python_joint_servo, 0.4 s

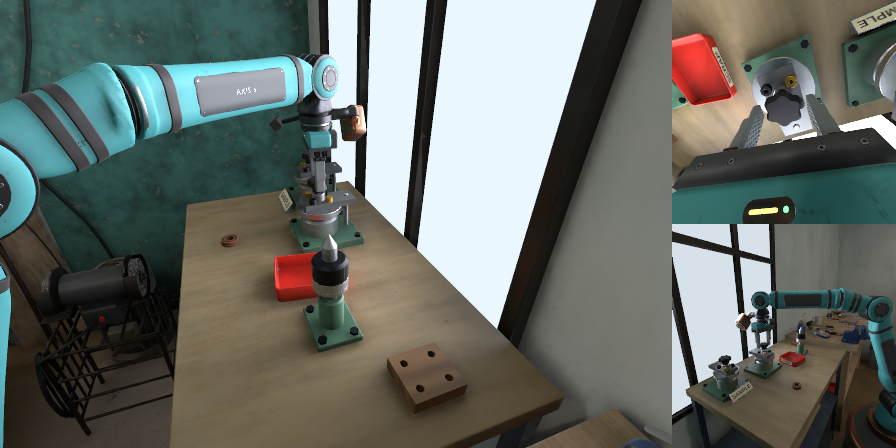R joints -57 17 73 0 90 39, 485 642 132, 0 0 -100, -29 96 0, 60. Camera 602 -98 437, -9 87 -49, 100 9 -1
arm.servo_j([-0.987, 0.299, 1.273, -0.002, 1.570, 0.689])
arm.gripper.move(0.060)

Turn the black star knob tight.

arm.servo_j([-0.986, 0.295, 1.279, 0.001, 1.561, -0.363])
